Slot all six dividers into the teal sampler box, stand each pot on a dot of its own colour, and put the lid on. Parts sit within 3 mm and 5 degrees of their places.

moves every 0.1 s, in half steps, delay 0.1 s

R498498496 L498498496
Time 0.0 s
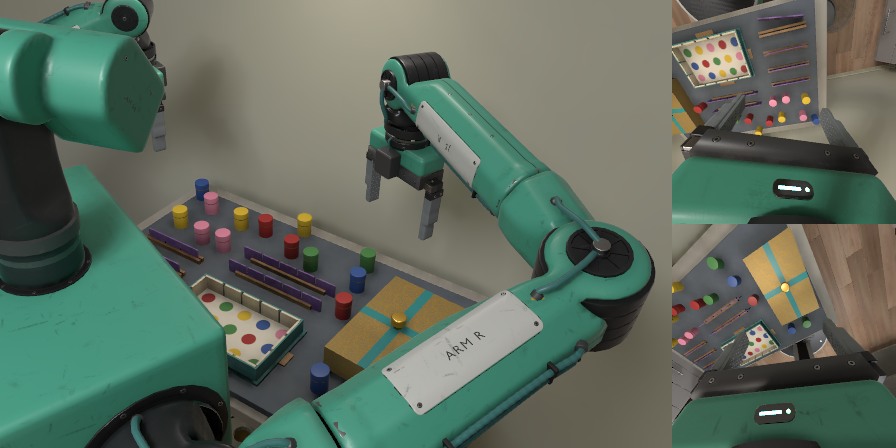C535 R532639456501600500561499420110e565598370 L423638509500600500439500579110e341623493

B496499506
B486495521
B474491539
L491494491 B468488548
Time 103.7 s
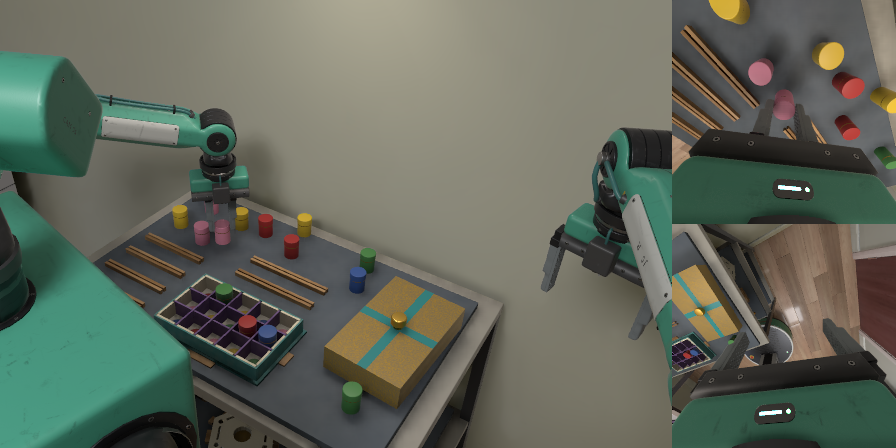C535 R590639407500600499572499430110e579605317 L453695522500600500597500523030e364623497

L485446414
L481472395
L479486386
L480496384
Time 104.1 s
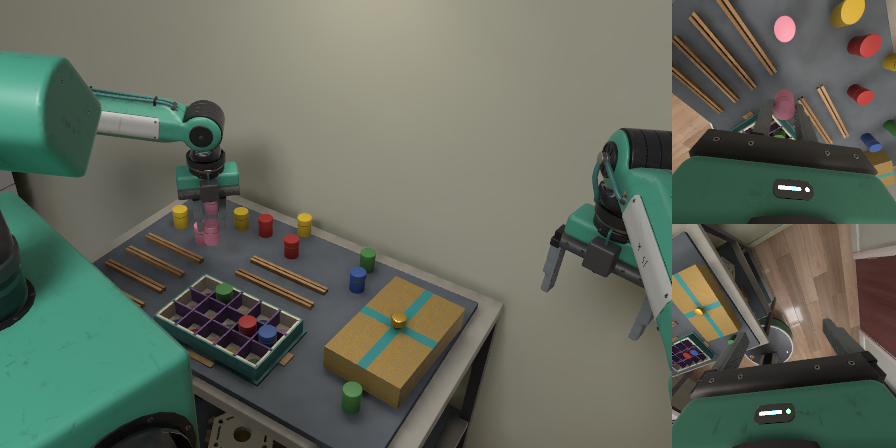C535 R590639407500600500572499430110e579605317 L450685504500600501597499523030e358618495

L480500384
L483504394
L484506411e502498499
L489510437
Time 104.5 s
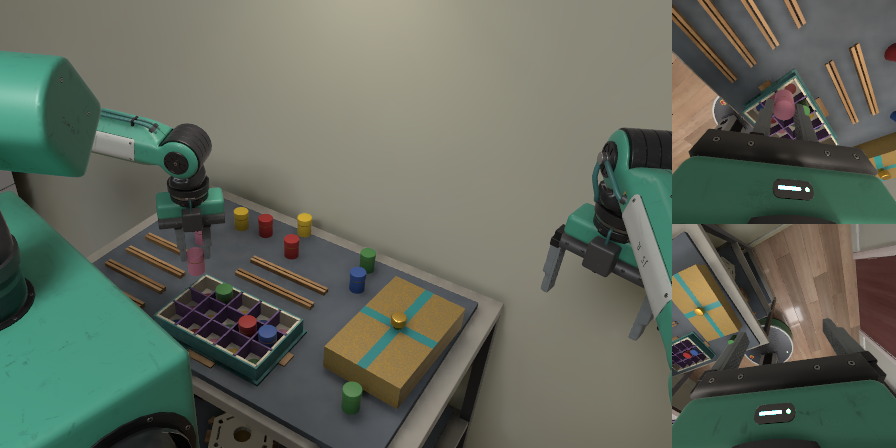C535 R590639407500600500572499430110e579605317 L446685482500600501597499523030e354619494

L494512463
L496512482
hold
hold
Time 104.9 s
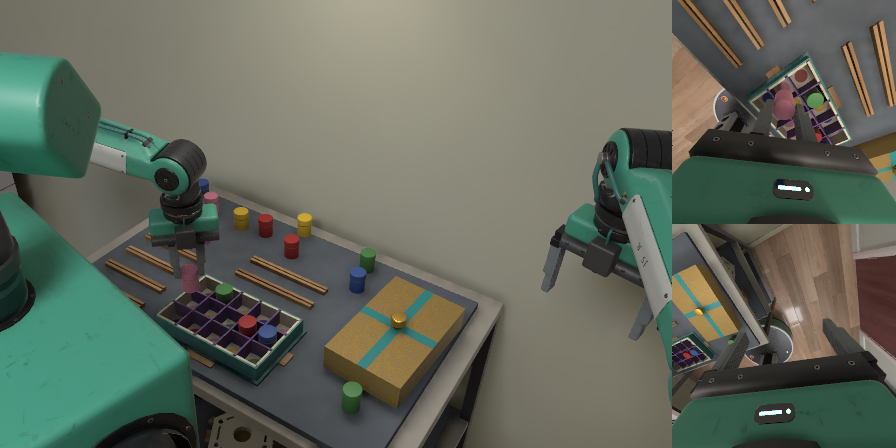C535 R590639407500600499572499430110e579605317 L445688475500600501597500523030e355619494

hold
L498522496
L498546496
L499560498
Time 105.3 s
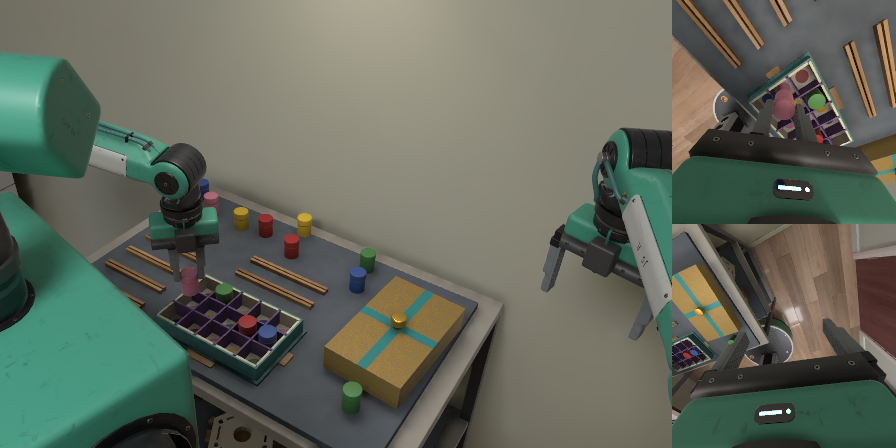C535 R590639407500600500572499430110e579605317 L445691475500600501597500523030e355620494

L499554498
L499538498
L499520498500500500516
hold
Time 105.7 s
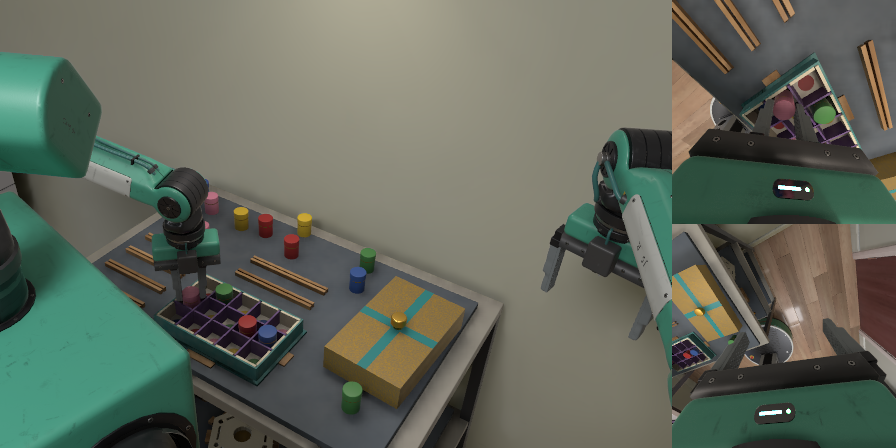C535 R590639407500600499572499430110e579605317 L445701475500600500597500523042e357624494

hold
hold
L497494499
L497470499
L503444501
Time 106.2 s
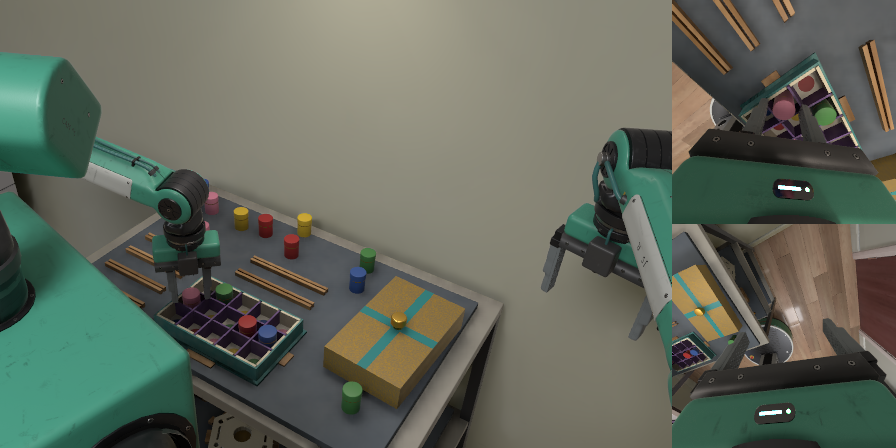C535 R590639407500600500572499430110e579605317 L445701475500600500597500523046e356624494

L523438522e516476506
L547452547e537478514
L567472566e558486516
L574488576e567494518
